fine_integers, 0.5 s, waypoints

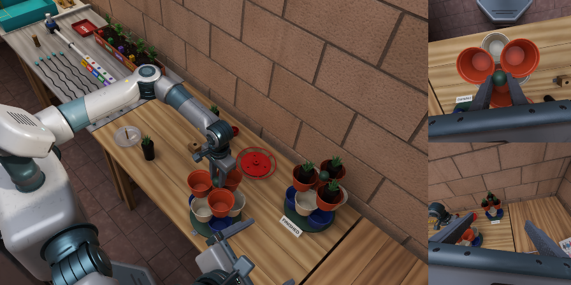R 409 -472 660, 80 18 -57, 2 -96 -29, 128. L 583 -52 265, 1 0 -100, -14 99 0, 34. Base. Camera 152 -647 1340, 37 53 -76, 84 -55 2
40925,-47218,66003,-25604,1709,-12945,12800,58298,-5212,26450,-2171,31279,13,3434,0,0,0

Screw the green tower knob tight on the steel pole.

40885,-47258,65899,-25606,1705,-12953,12800,58171,-5370,26435,15836,27133,4,0,-3,6,1
